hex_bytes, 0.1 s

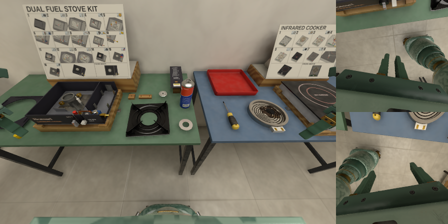R 428 290 181, 0 100 0, 94 0 34, 92. L -427 291 178, 0 100 -1, 94 0 -34, 16. Base. Head 0 50. Camera 546, 0 76 64, 100 0 0

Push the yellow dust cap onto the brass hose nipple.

8008008008008008002A6800800800800800800DA084F933804800800
